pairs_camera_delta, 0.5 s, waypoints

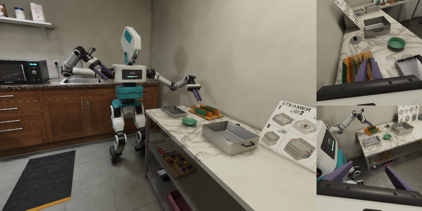R -400 -239 1137, 70 62 37, 2 50 -87, 128. L 374 -55 1287, 25 83 -49, -94 8 -33, 16. Base. Camera 466, 5 -95 -31

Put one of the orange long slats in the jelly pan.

R: position x=+0 y=+0 z=+0 rotation rx=+0.1 ry=+0.0 rz=+0.0 | L: position x=+35 y=+51 z=+0 rotation rx=+0.9 ry=-11.3 rz=-1.8 | base forward=+0 left=+0 turn_left=+0.0
